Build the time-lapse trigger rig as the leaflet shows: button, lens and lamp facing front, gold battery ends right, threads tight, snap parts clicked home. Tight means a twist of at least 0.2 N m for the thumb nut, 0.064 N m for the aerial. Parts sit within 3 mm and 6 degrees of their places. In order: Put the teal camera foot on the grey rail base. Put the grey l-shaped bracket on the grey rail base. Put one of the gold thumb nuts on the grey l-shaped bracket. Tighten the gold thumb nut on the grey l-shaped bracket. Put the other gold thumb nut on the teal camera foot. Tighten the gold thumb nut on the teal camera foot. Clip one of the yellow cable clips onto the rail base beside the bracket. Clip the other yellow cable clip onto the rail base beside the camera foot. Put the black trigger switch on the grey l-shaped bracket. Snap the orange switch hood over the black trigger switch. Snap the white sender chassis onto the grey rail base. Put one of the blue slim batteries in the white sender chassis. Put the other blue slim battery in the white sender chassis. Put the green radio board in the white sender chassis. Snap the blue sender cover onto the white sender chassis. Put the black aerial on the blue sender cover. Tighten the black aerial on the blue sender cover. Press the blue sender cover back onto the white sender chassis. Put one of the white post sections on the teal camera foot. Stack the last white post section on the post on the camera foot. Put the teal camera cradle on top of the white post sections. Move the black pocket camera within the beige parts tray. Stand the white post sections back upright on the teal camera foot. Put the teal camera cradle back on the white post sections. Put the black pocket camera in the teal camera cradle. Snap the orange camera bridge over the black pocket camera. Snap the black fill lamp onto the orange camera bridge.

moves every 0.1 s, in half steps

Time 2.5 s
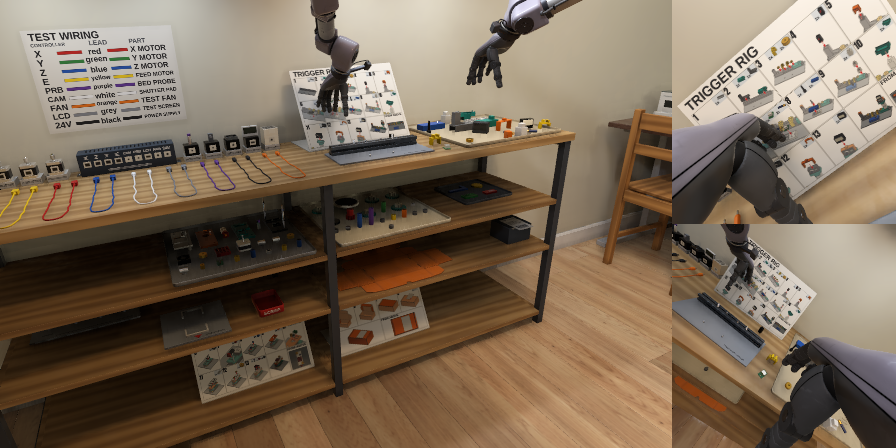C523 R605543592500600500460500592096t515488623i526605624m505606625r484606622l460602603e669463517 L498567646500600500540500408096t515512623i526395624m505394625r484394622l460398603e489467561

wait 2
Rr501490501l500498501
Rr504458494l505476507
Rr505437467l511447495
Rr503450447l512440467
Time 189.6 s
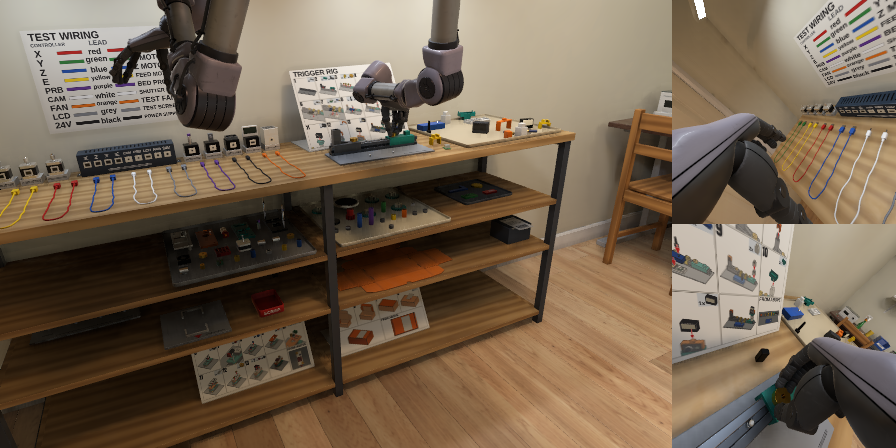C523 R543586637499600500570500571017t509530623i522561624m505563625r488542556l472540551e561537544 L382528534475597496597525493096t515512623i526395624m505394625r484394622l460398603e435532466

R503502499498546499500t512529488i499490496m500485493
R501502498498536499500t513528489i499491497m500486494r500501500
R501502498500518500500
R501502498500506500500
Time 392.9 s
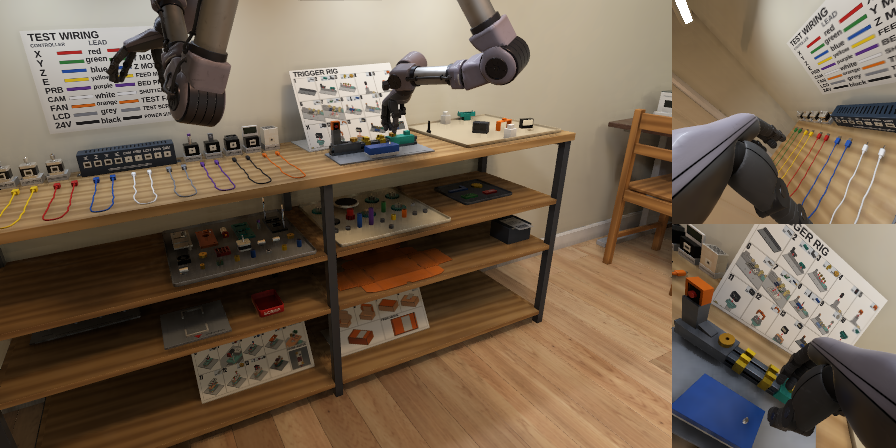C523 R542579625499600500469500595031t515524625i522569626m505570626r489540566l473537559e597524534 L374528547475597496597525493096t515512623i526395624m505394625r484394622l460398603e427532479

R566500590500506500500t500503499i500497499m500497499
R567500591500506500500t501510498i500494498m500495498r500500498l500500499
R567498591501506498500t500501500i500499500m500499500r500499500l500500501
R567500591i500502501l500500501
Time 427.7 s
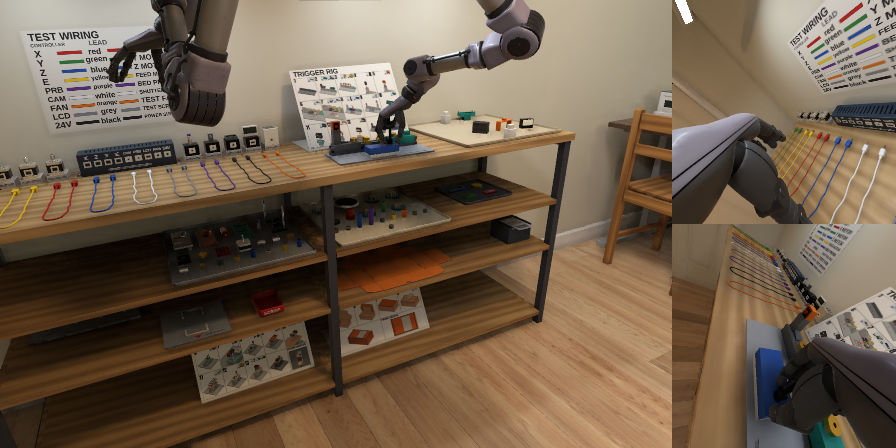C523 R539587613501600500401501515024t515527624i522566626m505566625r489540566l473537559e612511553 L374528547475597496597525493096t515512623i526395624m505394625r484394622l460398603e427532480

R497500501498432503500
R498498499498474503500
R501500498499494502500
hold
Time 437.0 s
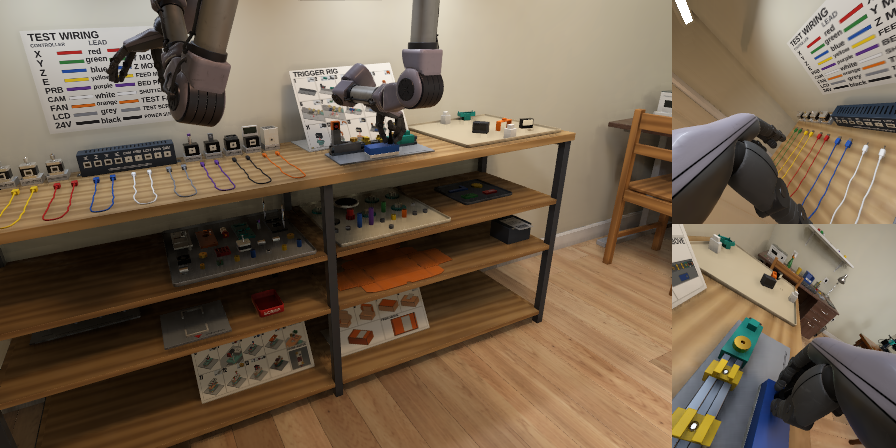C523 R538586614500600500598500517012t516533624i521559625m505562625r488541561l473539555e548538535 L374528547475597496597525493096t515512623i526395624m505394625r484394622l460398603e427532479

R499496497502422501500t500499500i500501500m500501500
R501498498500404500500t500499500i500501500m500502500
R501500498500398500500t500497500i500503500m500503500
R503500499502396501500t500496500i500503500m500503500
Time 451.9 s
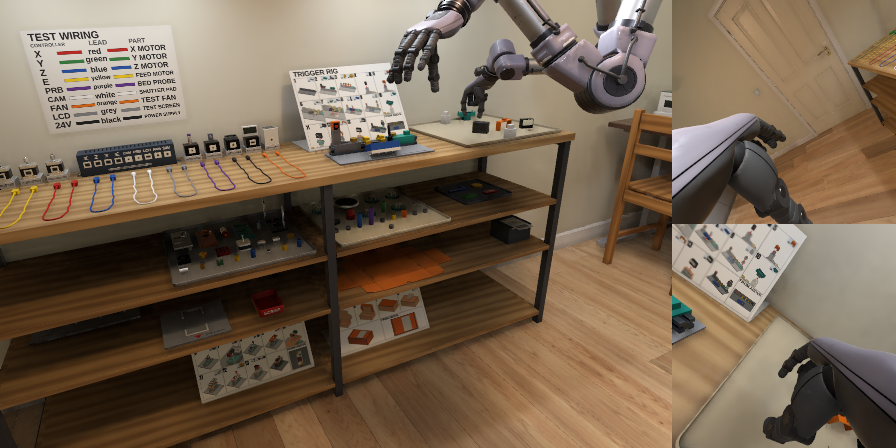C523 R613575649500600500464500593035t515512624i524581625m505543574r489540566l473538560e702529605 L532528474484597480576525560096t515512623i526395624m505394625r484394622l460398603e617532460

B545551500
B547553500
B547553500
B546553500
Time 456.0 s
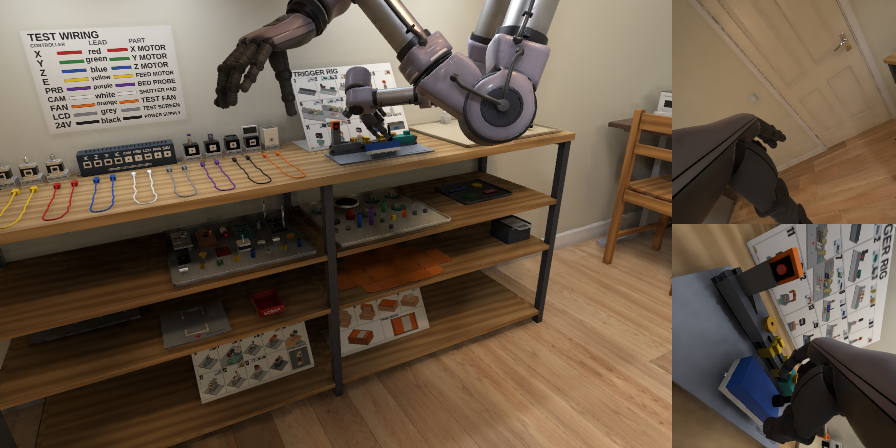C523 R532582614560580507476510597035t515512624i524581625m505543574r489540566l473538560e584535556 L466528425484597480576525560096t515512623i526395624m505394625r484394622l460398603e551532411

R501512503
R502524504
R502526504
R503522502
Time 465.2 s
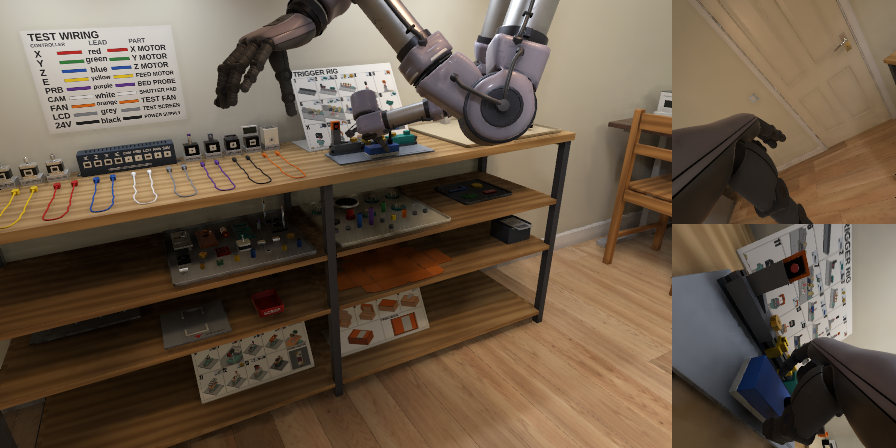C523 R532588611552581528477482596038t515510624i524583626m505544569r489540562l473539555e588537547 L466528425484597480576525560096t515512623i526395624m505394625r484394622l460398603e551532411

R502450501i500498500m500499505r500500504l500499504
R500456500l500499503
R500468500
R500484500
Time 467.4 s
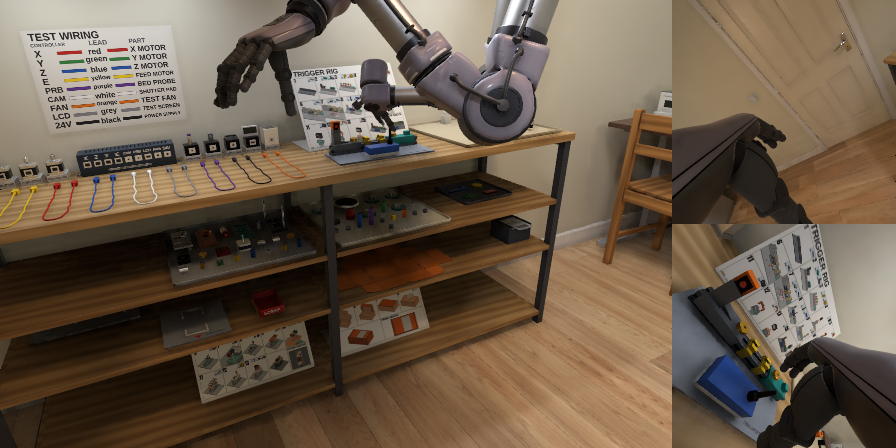C523 R537571607545586524475486596077t515500624i524591626m505592625r489540566l473538559e596538546 L466528425484597480576525560096t515512623i526395624m505394625r484394622l460398603e551532411

R559488457479488525500t500511500i499490500m500489500
R557496456479488525500t500510500i499489500m500489500
R560498455479488525500t500511500i500496500m500495500
R560500455480486527500t500504500i500496500m500495500
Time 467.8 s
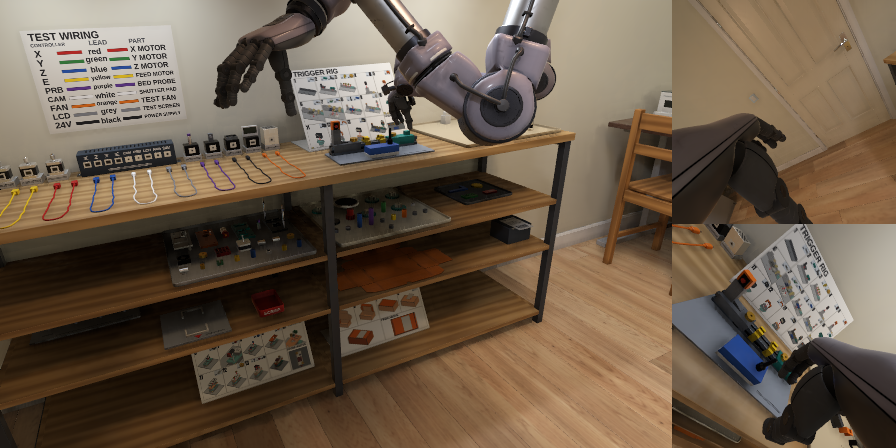C523 R549570597525596514467495594053t515512624i524580626m505581625r489540566l473538559e618537542 L466528425484597480576525560096t515512623i526395624m505394625r484394622l460398603e551532411

R560500455482486529500t500504500i500497500
R559498457483486527500t499500500i500499500m500500501
R556498458483486527500t500509499i500496499m500497499r500500499l500500499
R545506467486490522500t500501500i500499500m500499500r500500501l500500501
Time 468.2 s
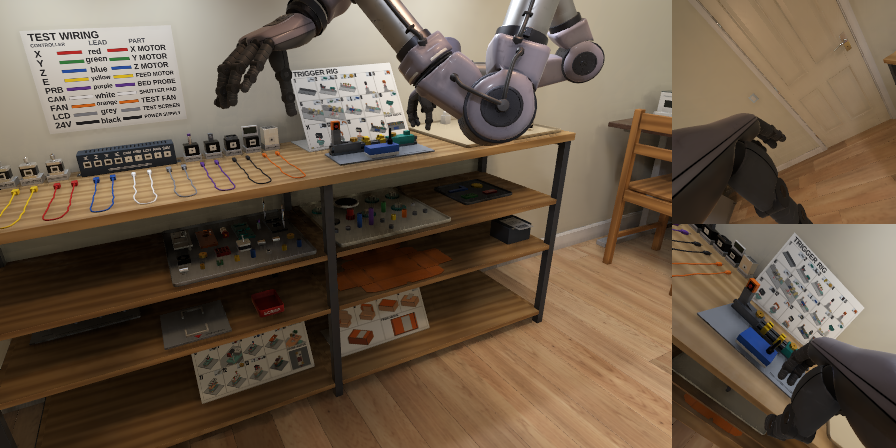C523 R560570587505600503458499591045t515517624i523577625m505578625r489540565l473538559e644527539 L466528425484597480576525560096t515512623i526395624m505394625r484394622l460398603e551532411

R529518478490494515500t500502500i500498500m500498500l500500501
R515520488495496508500t500498500i500501500r500500501
hold
Ri500501500
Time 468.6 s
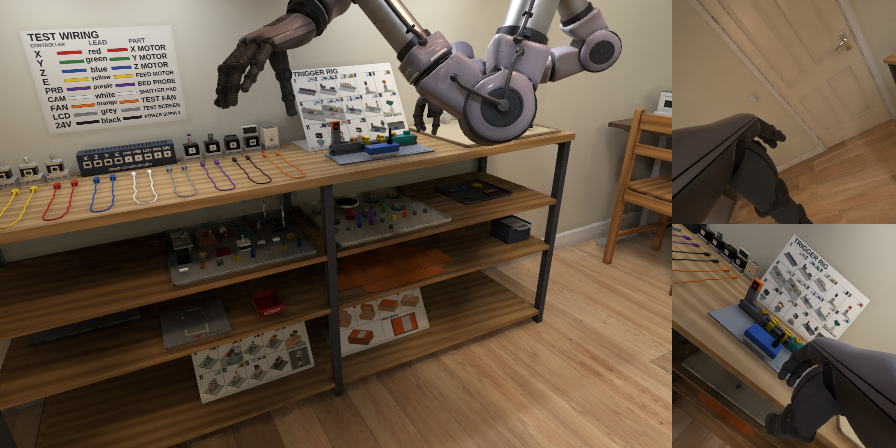C523 R563573585500600500456500590046t515516624i523577625m505577625r489540567l473538560e652521539 L466528425484597480576525560096t515512623i526395624m505394625r484394622l460398603e551532411

hold
R500502500m500501500
B498498500
B494493500
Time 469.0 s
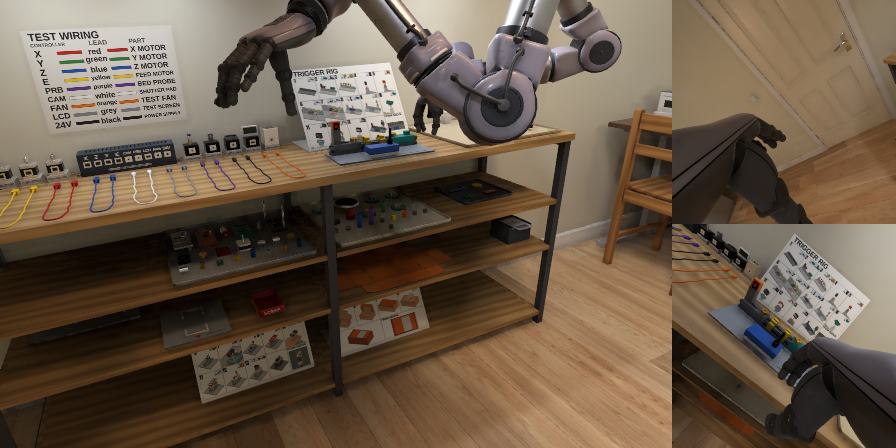C523 R563574585500600500456500590047t515516624i523577625m505578625r489540567l473538560e652521539 L467528426484597480576525560096t515512623i526395624m505394625r484394622l460398603e551532411

B488487500
B482480500
B475473500
B470466500
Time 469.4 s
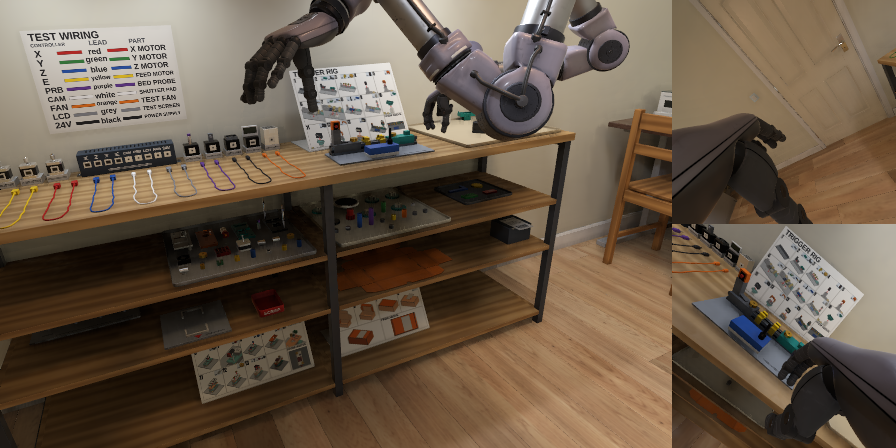C523 R573573593500600500456500590047t515516624i523577625m505578625r489540567l473538560e661521546 L477528433484597480576525560096t515512623i526395624m505394625r484394622l460398603e560532417

B465461500
B461457500
B457453500
B455450500
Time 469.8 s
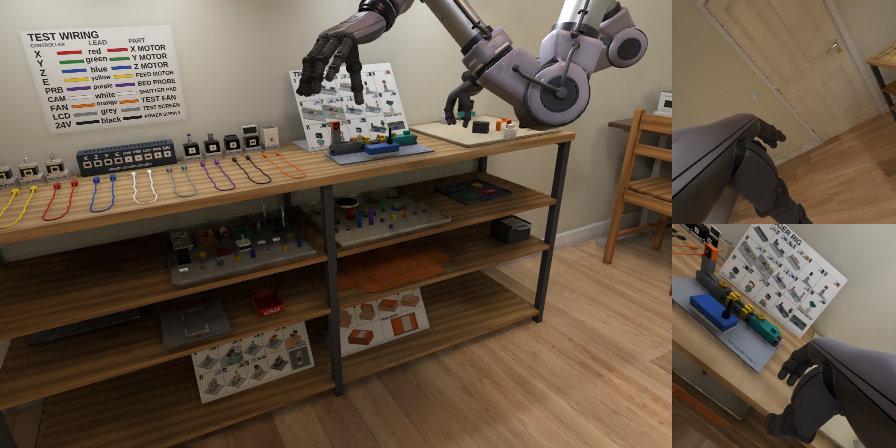C523 R594573608500600500456500590047t515516624i523577625m505578625r489540567l473538560e681521560 L498528448484597480576525560096t515512623i526395624m505394625r484394622l460398603e579532432

B455449500
B454448500
B453447500
B454449500
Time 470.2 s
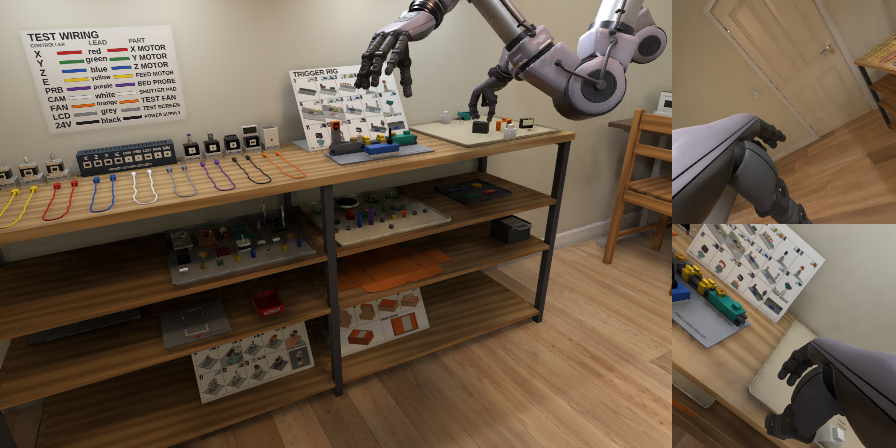C523 R618574626500600500456500590047t515516624i523577625m505578625r489540567l473538560e704521578 L522528466484597480576525560096t515512623i526395624m505394625r484394622l460398603e603532450

B455450500
B459455500
B463459500
B467463500
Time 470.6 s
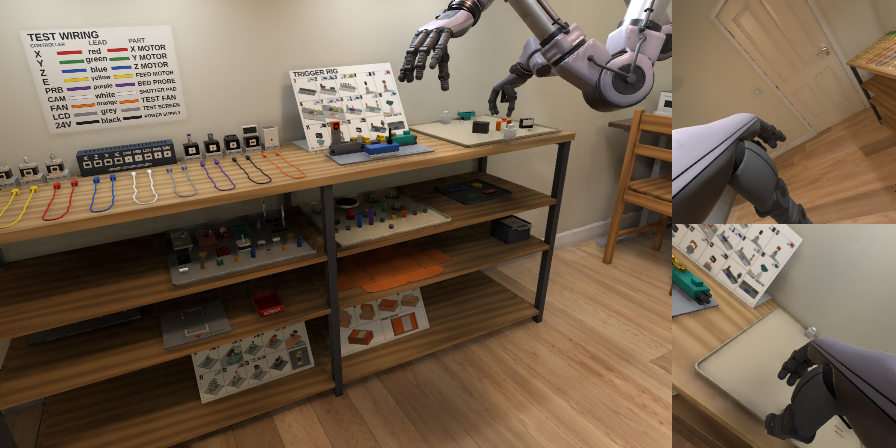C523 R639573641500600500456500590047t515516624i523577625m505578625r489540567l473538560e726521594 L542528481484597480576525560096t515512623i526395624m505394625r484394622l460398603e625532466

B470467500
B476473500
B482480500
B488487500
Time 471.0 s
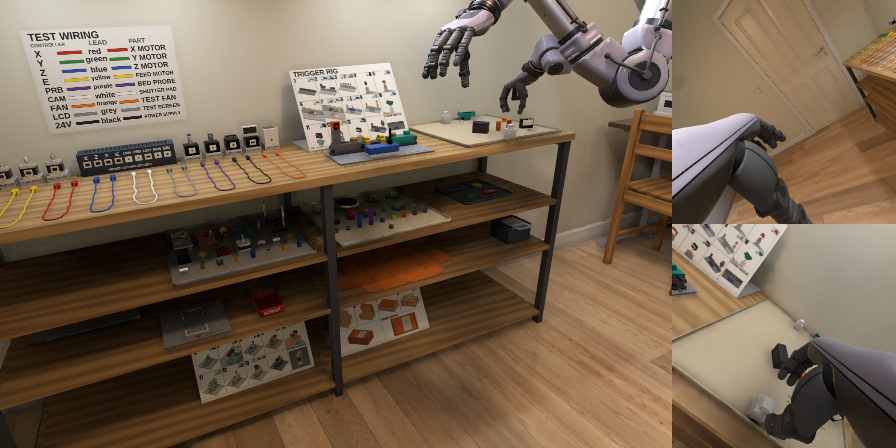C523 R650573650500600500456500590047t515516624i523577625m505578625r489540567l473538560e739521603 L554528490484597480576525560096t515512623i526395624m505394625r484394622l460398603e638532475

B495494500
hold
hold
hold
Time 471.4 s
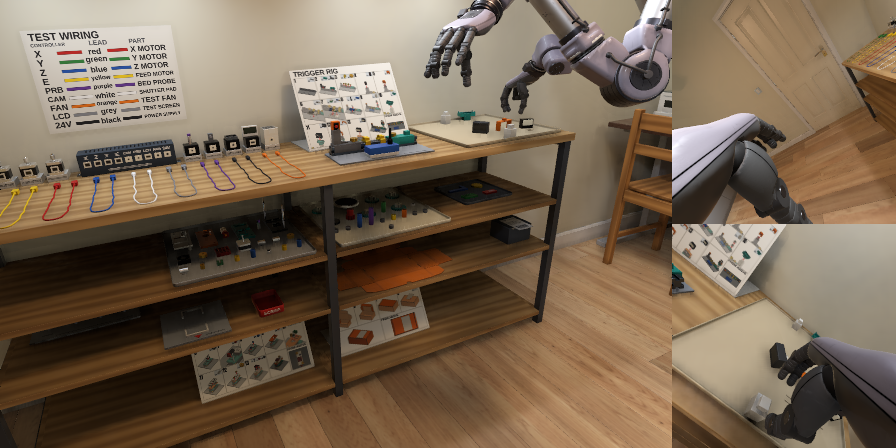C523 R651573650500600500456500590047t515516624i523577625m505578625r489540567l473538560e741521604 L554528490484597480576525560096t515512623i526395624m505394625r484394622l460398603e639532476

hold
hold
R499516502
R495532504501500498500
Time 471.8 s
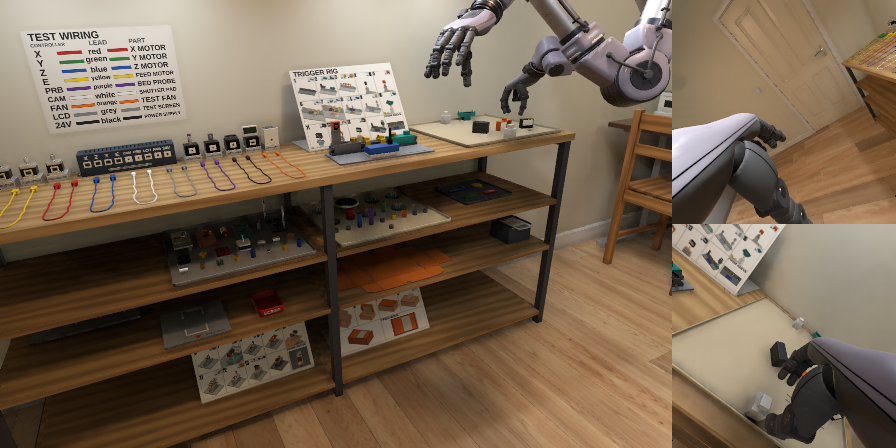C523 R651576650500600500456500590047t515516624i523577625m505578625r489540567l473538560e740521604 L555528490484597480576525560096t515512623i526395624m505394625r484394622l460398603e639532476

R495538504
R496532502501500498500
R499518502
hold
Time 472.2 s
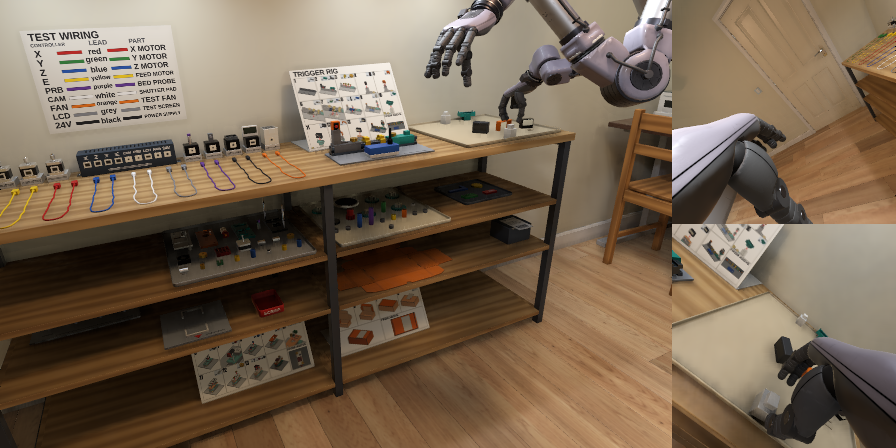C523 R650581651501600501456500590047t515516624i523577625m505578625r489540567l473538560e738523604 L555528490484597480576525560096t515512623i526395624m505394625r484394622l460398603e640532476

hold
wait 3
R499500497
hold
R498500499
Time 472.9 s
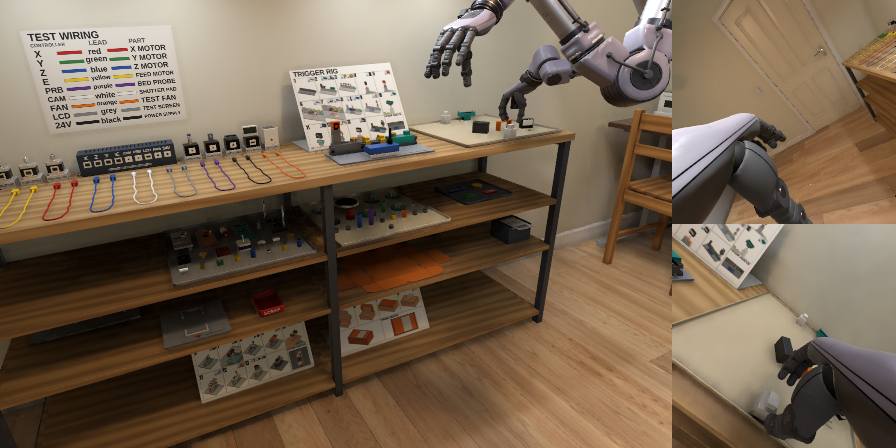C523 R650581651501600501456500590047t515516624i523577625m505578625r489540567l473538560e738523603 L555528490484597480576525560096t515512623i526395624m505394625r484394622l460398603e640532476

hold
hold
R501516503499496502500
R500530504499494502500
R500540504499496502500
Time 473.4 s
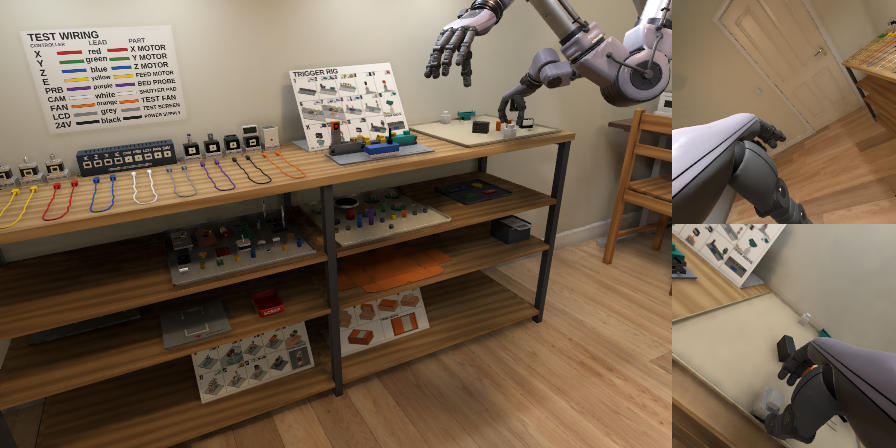C523 R650584651501600500454500589047t515516624i523577625m505578625r489540567l473538560e738523605 L555528490484597480576525560096t515512623i526395624m505394625r484394622l460398603e639532476

R499542502
R500536500
R500526500
R500516500
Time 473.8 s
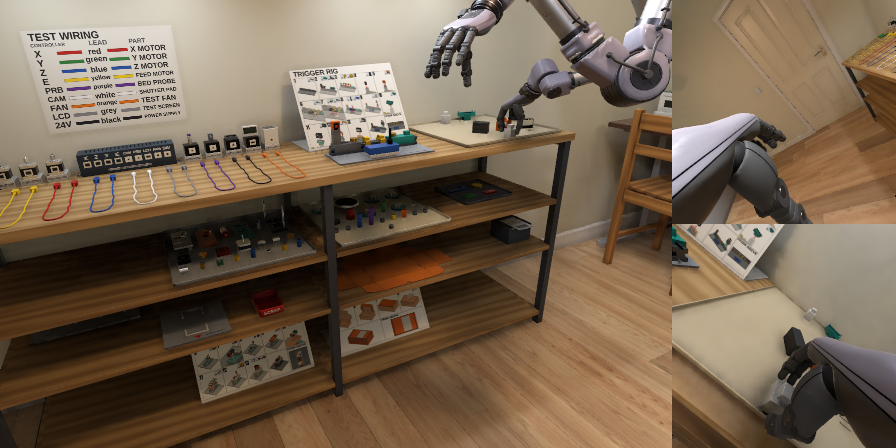C523 R650592651500600500454500589047t515516624i523577625m505578625r489540567l473538560e737524605 L555528490484597480576525560096t515512623i526395624m505394625r484394622l460398603e640532476

hold
hold
hold
R500498500500498500500t500503500i500497500m500496500
R500500500500496500500t500507500i499493500m500493500
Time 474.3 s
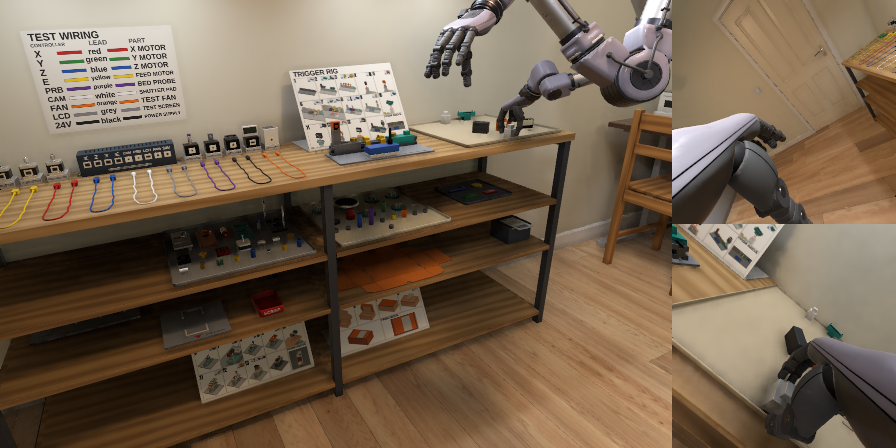C523 R650593651500600500453500588046t515516624i523577625m505577625r489540567l473538560e737524605 L555528490484597480576525560096t515512623i526395624m505394625r484394622l460398603e640532476

R500500500500496500500t500510500i499490500m500490500
Rt500511500i499489500m500490500
Rt500510500i499490500m500493500
Rt500498500i500499500m500499500
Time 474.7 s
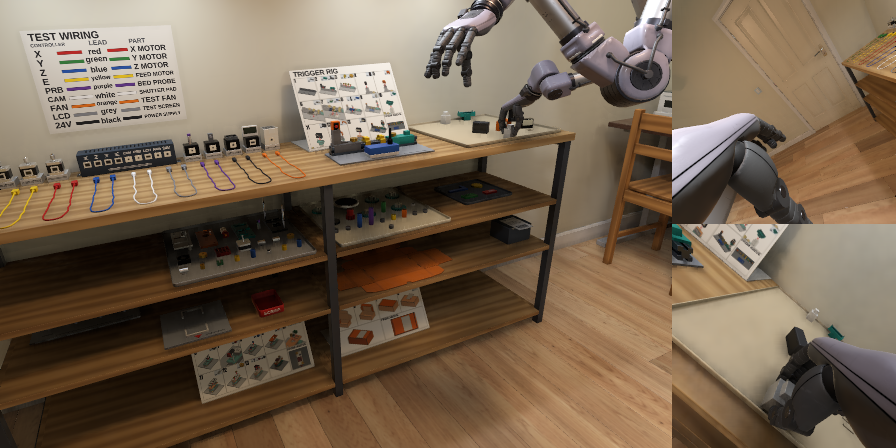C523 R650592651500600500451500587027t515525625i522566626m505567626r489540567l473538560e737524605 L555528490484597480576525560096t515512623i526395624m505394625r484394622l460398603e639532476

Rt501510497i500495498m500495497r500500498l500500499
R500498500t502522493i499490496m500490495r500500497l500500497
R498480499t503531489i499486495m500486494r500500497
R494464498500496500500m500487495r500500497l500500497
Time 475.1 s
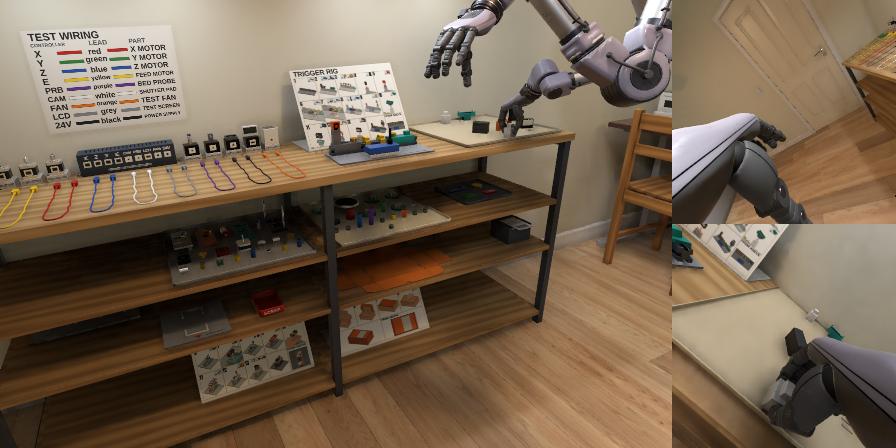C523 R650591651500600500451500587025t515526624i522566625m505566625r489540564l473538557e738523605 L555528490484597480576525560096t515512623i526395624m505394625r484394622l460398603e639532476

R471466498500486500500i499485495m500486494r500500497l500500498
R446476496500476500500r500500497l500500498
R424482492500470500500r500500497l500500498
R416486491500464500500
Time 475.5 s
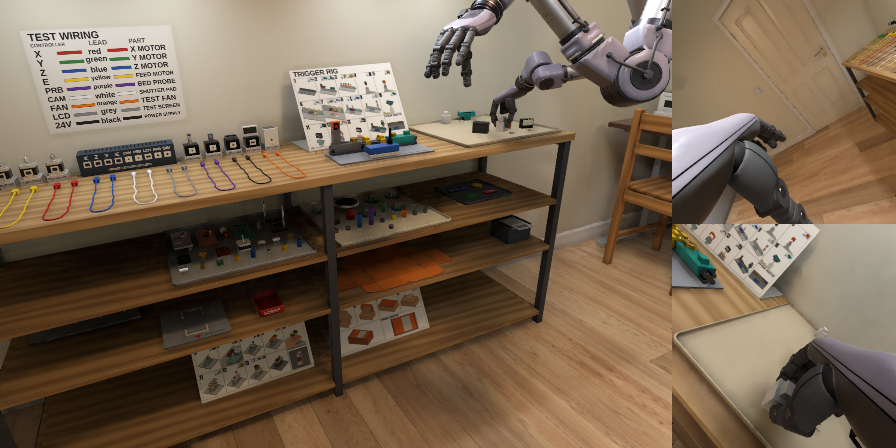C523 R640585650500600500439500579024t514527624i522566625m505566625r489540560l473538555e732527606 L555528490484597480576525560096t515512623i526395624m505394625r484394622l460398603e639532476

R411488490500462500500t504529489r500501497l500501498
R413488491500462500500
R409488489499460502500
R411488490499462502500r500501499l500501498
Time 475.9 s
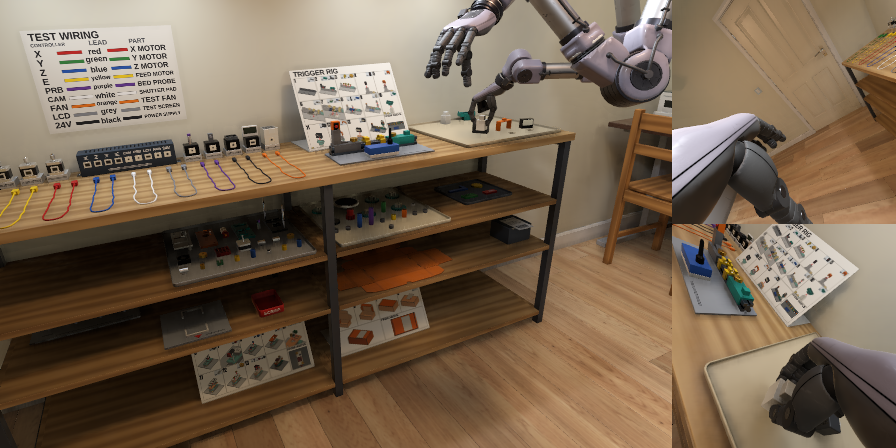C523 R621583648500600500419500558024t515527624i522566625m505566625r488541557l473539553e718533608 L555528490484597480576525560096t515512623i526395624m505394625r484394622l460398603e640532476

R412486493500462500500
R413486491500462500500
R411488490500462500500r500501499l500501499
R411488490500462500500
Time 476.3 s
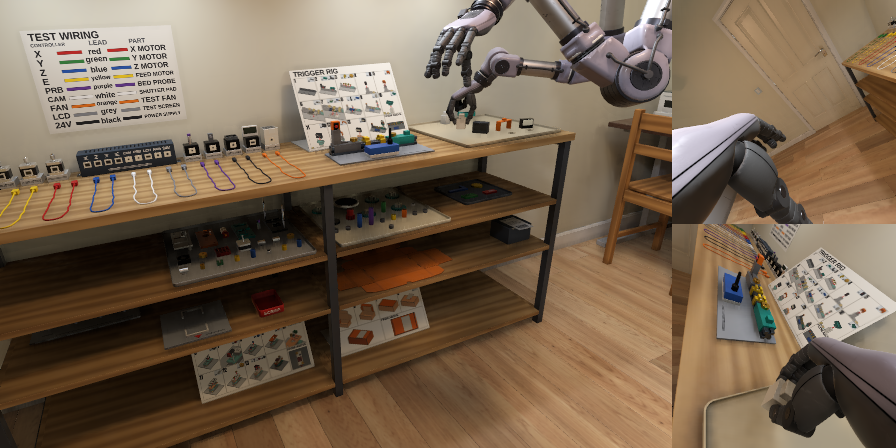C523 R602580646501600500406500534024t515527624i522566625m505566625r488542556l472540551e701537612 L555528490484597480576525560096t515512623i526395624m505394625r484394622l460398603e640532476

R409488489499460502500
R410486492499460502500
R412488493500462500500
R413488491502464501500
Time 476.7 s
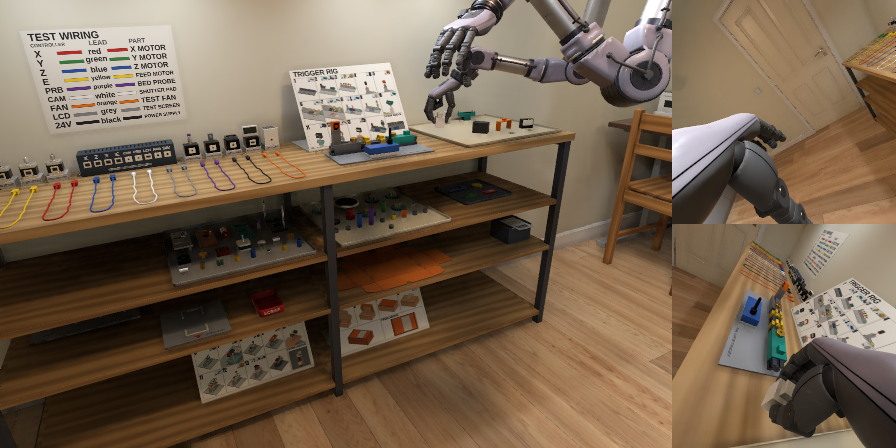C523 R583578644501600500400501505024t515527624i522566625m505566625r488543556l472540551e682538616 L555528490484597480576525560096t515512623i526395624m505394625r484394622l460398603e640532476

R412488488499462502500
R411486490499462502500
R414486492500462500500
R422490492500466500500
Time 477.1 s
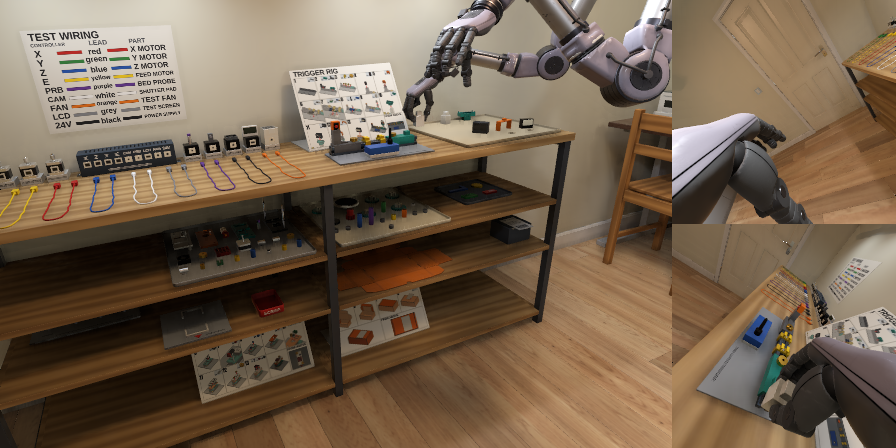C523 R564575642500600500403500477024t515527624i522566625m505566625r488543556l472540551e662533620 L555528490484597480576525560096t515512623i526395624m505394625r484394622l460398603e640532476

R445504493500476500500
R469516497499488502500
R489516498499496502500
hold
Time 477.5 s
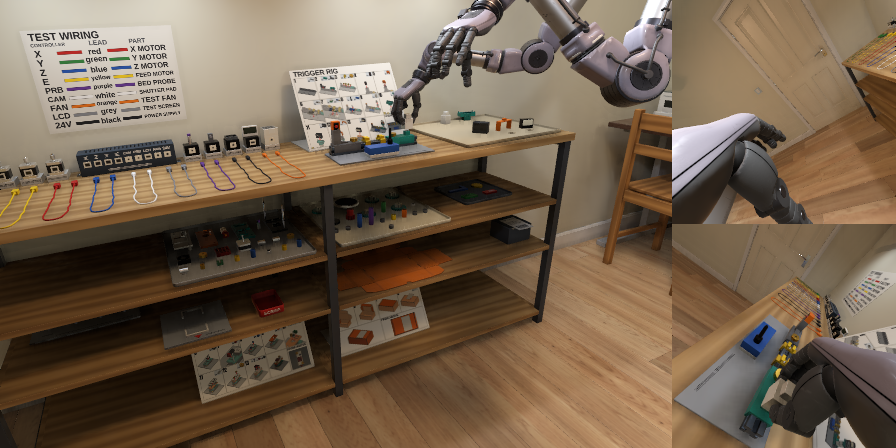C523 R556577641500600500406500466024t515527624i522566625m505566625r488543556l472540551e652529621 L555528490484597480576525560096t515512623i526395624m505394625r484394622l460398603e640532476

R500500500502500501500
hold
hold
R500504500
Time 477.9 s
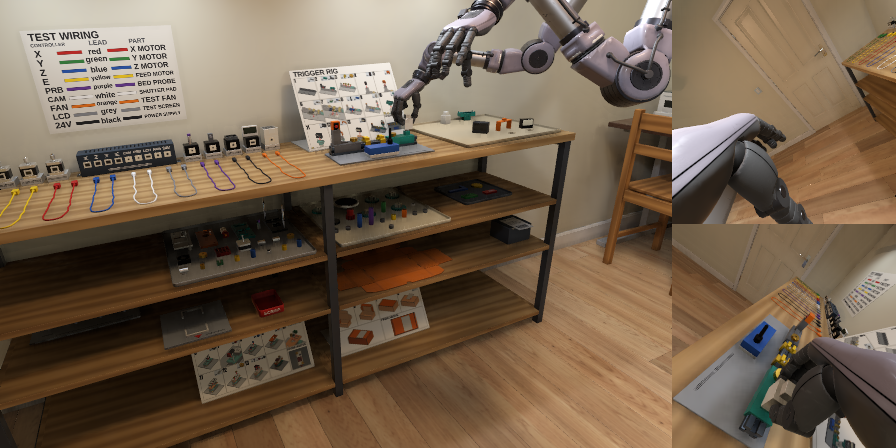C523 R556577641500600500406500466024t515527624i522566625m505566625r488543556l472540551e652529621 L555528490484597480576525560096t515512623i526395624m505394625r484394622l460398603e640532476

R501508498498502499500
R501510498
R500508500
R500506500
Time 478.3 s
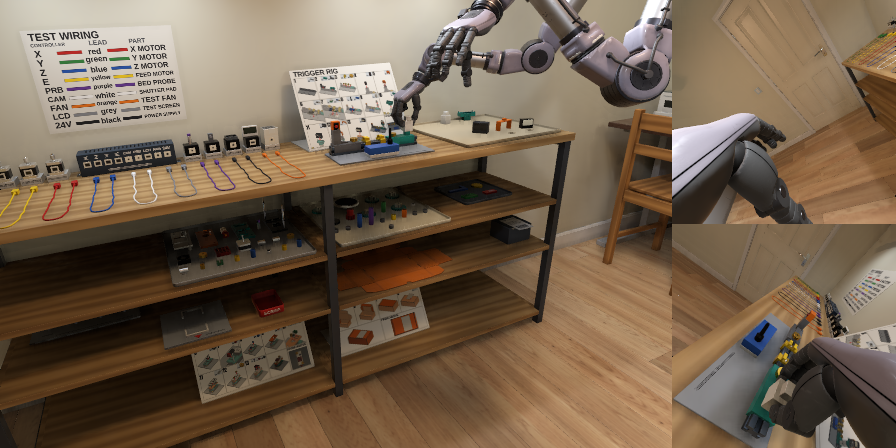C523 R556579641500600500406500466024t515527624i522566625m505566625r488543556l472540551e652529621 L555528490484597480576525560096t515512623i526395624m505394625r484394622l460398603e639532476

R500506500
hold
hold
hold
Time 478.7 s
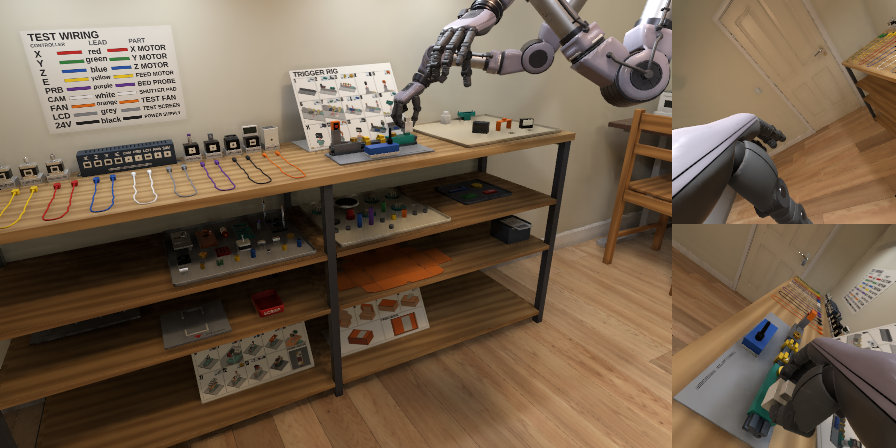C523 R556580641500600500406500466024t515527624i522566625m505566625r488543556l472540551e652529621 L555528490484597480576525560096t515512623i526395624m505394625r484394622l460398603e639532476

R500512500
R500522500t505529489i499484495m500486495
R500518500
hold
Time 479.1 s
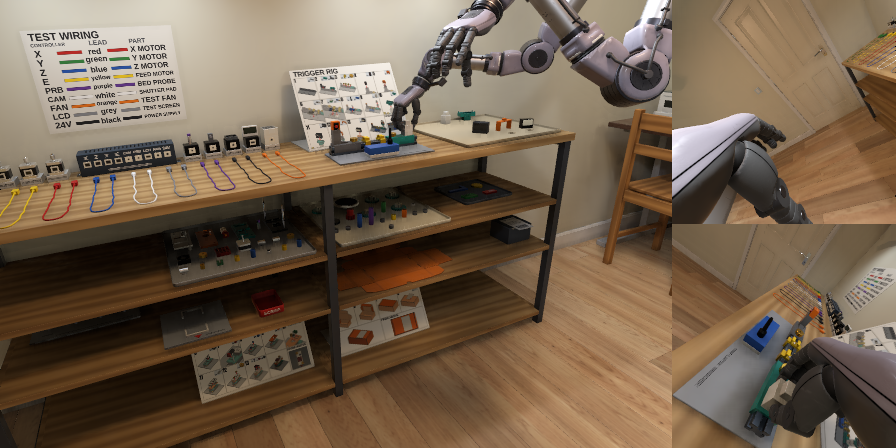C523 R556583641500600500406500466024t515527624i522566625m505566625r488543556l472540551e652529621 L555528490484597480576525560096t515512623i526395624m505394625r484394622l460398603e640532476

hold
R501504498501500498500
hold
hold
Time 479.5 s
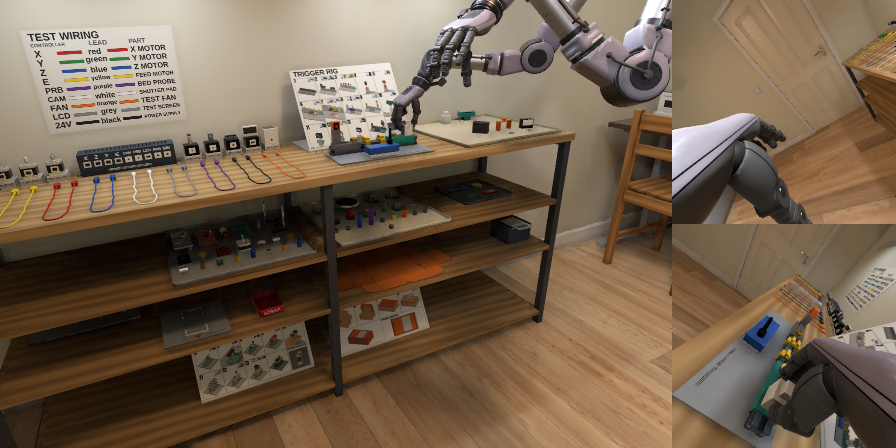C523 R556583641501600500406501466025t516526624i522566625m505566625r488543556l472540551e652529620 L555528490484597480576525560096t515512623i526395624m505394625r484394622l460398603e640532476

R500502500t503523493i499488497m500490497
Rt501508498i500496499m500496499
Rt500499500i500501500m500501500
R501502498
Ri500501500m500501500
Rt500500499i500501500m500501500
Rt500498500i500503500m500503500
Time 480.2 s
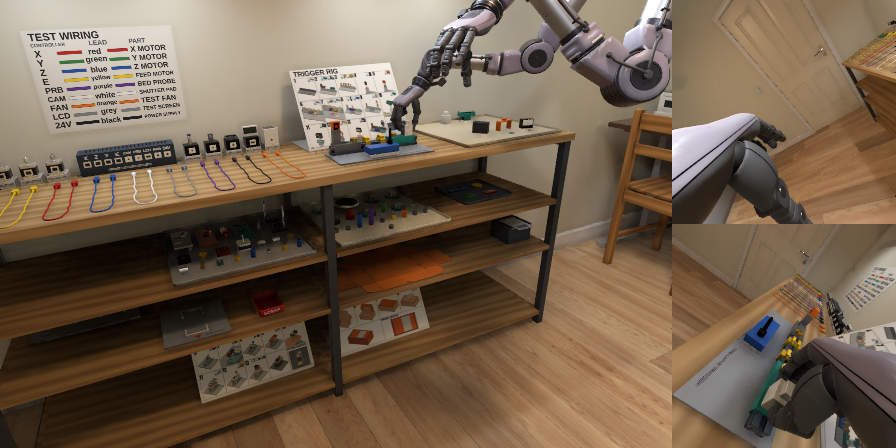C523 R556583641501600500406501466029t515524624i522568625m505568625r488543556l472540551e652529620 L555528490484597480576525560096t515512623i526395624m505394625r484394622l460398603e639532476

R500496500t500494500i501507500m500507500r500499503l500499502
R500478500t500491501i501509500m500509500r500499505l501498505
R501458503t500494500r500499505l501498506
R507440514500504500500t500497500r500499506l500498505
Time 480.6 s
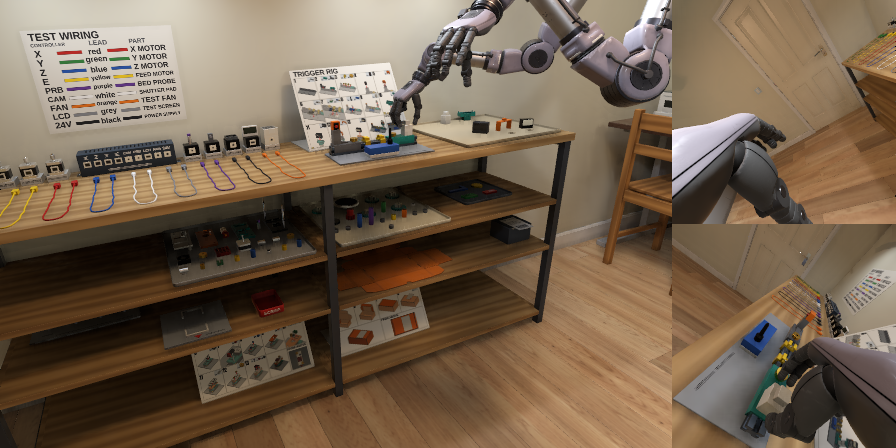C523 R556577641501600500406501467046t515516624i523577625m505577625r488541561l473538556e652529621 L555528490484597480576525560096t515512623i526395624m505394625r484394622l460398603e639532476

R516432530500512500500r500499505l500499504
R533458552500524500500r500499504
R544488572500532500500
R551506583500536500500
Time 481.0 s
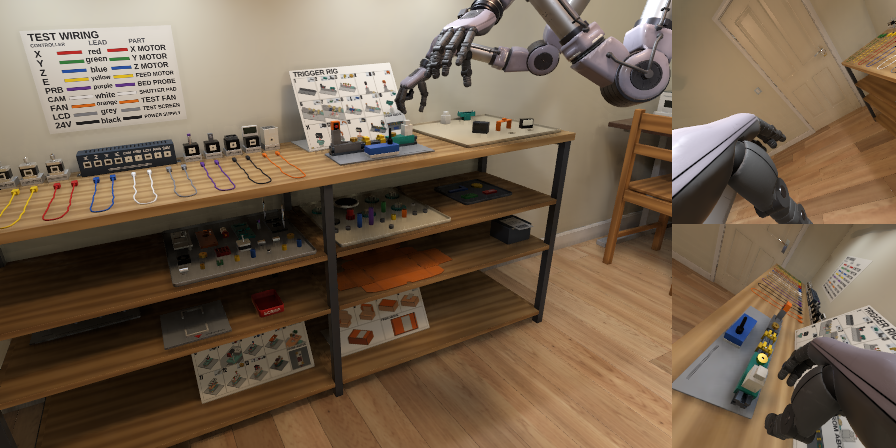C523 R564570653500600500401500485047t515516624i523578625m505577625r489540566l473537559e659530627 L555528490484597480576525560096t515512623i526395624m505394625r484394622l460398603e639532476

R549508582500536500500
R549508582500538500500
R549508582500538500500
R549508582500536500500
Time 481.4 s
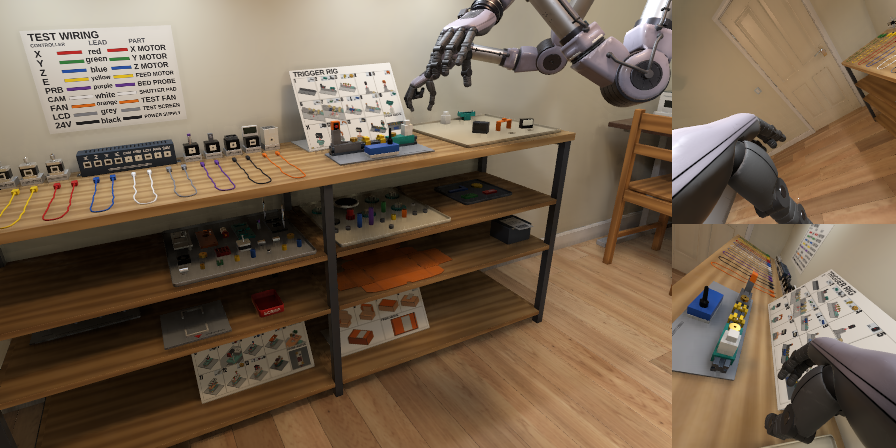C523 R574571671500600500401500512047t515516624i523578625m505577625r489540566l473537559e671530637 L555528490484597480576525560096t515512623i526395624m505394625r484394622l460398603e639532476

R549508582502536501500
R549508582502536501500
R549508582500536500500
R549508582500536500500
